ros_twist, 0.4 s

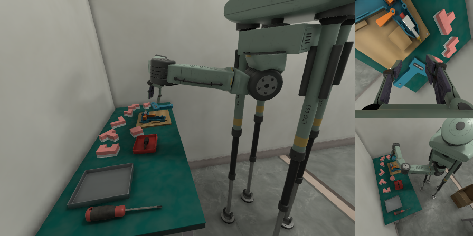R 285 -651 110, 10 -33 -94, 27 -90 34, 56. Base. Camera 828 260 414, -57 -72 -41, -76 65 -7

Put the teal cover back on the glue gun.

twist: {linear: {x: -0.192, y: -0.025, z: -0.002}, angular: {x: 0.37, y: -0.69, z: -1.27}}
gripper: {position: 0.056}
cmd_vel: {linear: {x: 0.000, y: 0.000}, angular: {z: 0.000}}
